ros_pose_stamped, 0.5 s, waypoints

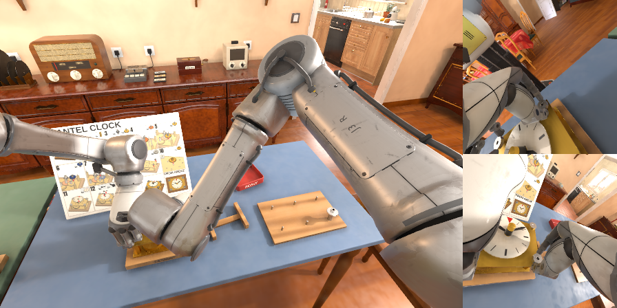R 532 -12 99, 3 -2 -100, 86 -51 3, 11, tips 15 31 134, 17 68 135, 7 47 80, -11 44 71. L 535 133 99, -4 1 -100, 98 -19 -4, 11, tips 15 -30 134, 17 -67 135, 7 -47 79, -11 -43 71. Base. Camera 140 -24 636, 76 -23 -61, -28 -96 0
right_pose: {position: {x: 0.5321, y: -0.0115, z: 0.0995}, orientation: {x: 0.868, y: 0.496, z: 0.006, w: 0.015}}
right_gripper: {position: 0.0107}
right_thumb: {thumb_x: 0.0153, thumb_y: 0.0305, thumb_z: 0.1340}
right_index: {index_x: 0.0166, index_y: 0.0680, index_z: 0.1354}
right_middle: {middle_x: 0.0069, middle_y: 0.0468, middle_z: 0.0799}
right_ring: {ring_x: -0.0107, ring_y: 0.0437, ring_z: 0.0712}
left_pose: {position: {x: 0.5351, y: 0.1331, z: 0.0993}, orientation: {x: -0.773, y: -0.635, z: 0.012, w: 0.013}}
left_gripper: {position: 0.0109}
left_thumb: {thumb_x: 0.0152, thumb_y: -0.0300, thumb_z: 0.1342}
left_index: {index_x: 0.0168, index_y: -0.0671, index_z: 0.1349}
left_middle: {middle_x: 0.0070, middle_y: -0.0471, middle_z: 0.0795}
left_ring: {ring_x: -0.0108, ring_y: -0.0433, ring_z: 0.0707}
base: {forward: 0.0000, left: 0.0000, turn_left: 0.000}

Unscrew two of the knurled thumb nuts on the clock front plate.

right_pose: {position: {x: 0.5332, y: -0.0111, z: 0.0988}, orientation: {x: 0.582, y: 0.813, z: 0.012, w: 0.009}}
right_gripper: {position: 0.0000}
right_thumb: {thumb_x: 0.0165, thumb_y: 0.0475, thumb_z: 0.1287}
right_index: {index_x: 0.0187, index_y: 0.0529, index_z: 0.1306}
right_middle: {middle_x: 0.0070, middle_y: 0.0470, middle_z: 0.0740}
right_ring: {ring_x: -0.0106, ring_y: 0.0437, ring_z: 0.0659}
left_pose: {position: {x: 0.5348, y: 0.1338, z: 0.0989}, orientation: {x: -0.452, y: -0.892, z: 0.017, w: 0.007}}
left_gripper: {position: 0.0000}
left_thumb: {thumb_x: 0.0165, thumb_y: -0.0465, thumb_z: 0.1297}
left_index: {index_x: 0.0192, index_y: -0.0532, index_z: 0.1305}
left_middle: {middle_x: 0.0070, middle_y: -0.0472, middle_z: 0.0736}
left_ring: {ring_x: -0.0108, ring_y: -0.0433, ring_z: 0.0653}
base: {forward: 0.0002, left: 0.0001, turn_left: 0.000}
